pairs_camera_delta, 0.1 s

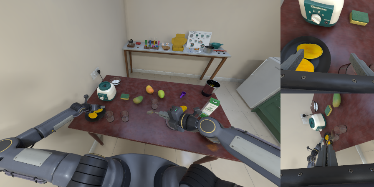R 114 110 503, -58 -5 82, 41 85 34, 2. L -387 119 847, 14 8 99, 99 1 -14, 110. Base. Head 6 46. Camera 1584, 0 -70 -72

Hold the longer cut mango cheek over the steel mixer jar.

R: rotation rx=+0.0 ry=-0.1 rz=+0.1 grip=-2 | L: position x=-41 y=+12 z=+31 rotation rx=+6.5 ry=+0.7 rz=+4.6 | base forward=+0 left=+0 turn_left=+0.0 | head pan=-0.1 tilt=+0.0
